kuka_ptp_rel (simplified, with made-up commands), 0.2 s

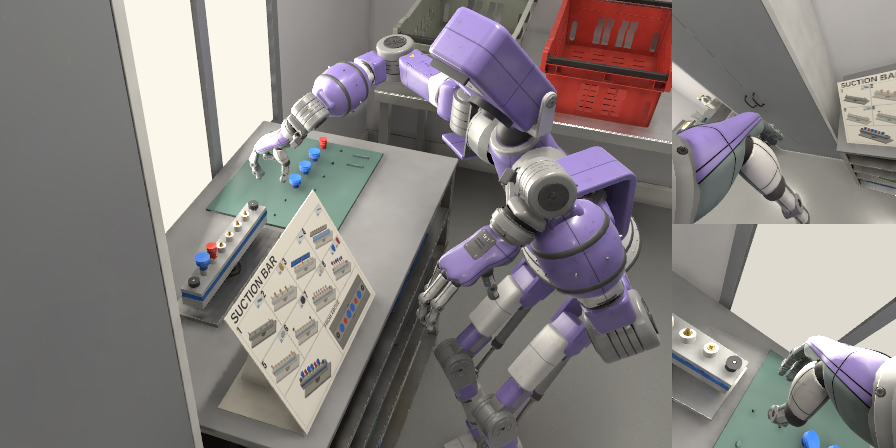R joints 121 87 -100 114 50 -72 78, 470 -460 918, 0 0 -100, 74 -68 0, 46, tips 15 16 124, 24 78 126, 6 77 125, -10 40 66. L joints 112 69 -25 103 80 -115 23, 434 388 1221, 0 0 -100, -100 0 0, 96, tips 15 12 123, 21 -106 124, 4 -106 125, -13 -107 122. Torso joints 396. Base. Camera 911 1103 2033, -29 -73 -62, -93 37 0

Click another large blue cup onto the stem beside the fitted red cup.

R: PTP_REL {A1 -1.47, A2 7.57, A3 0.37, A4 1.08, A5 -0.01, A6 4.25, A7 -4.45}
R: GRIP(46.5)
L: PTP_REL {A1 -0.01, A2 -0.04, A3 -0.03, A4 -0.06, A5 -0.05, A6 0.02, A7 -0.04}
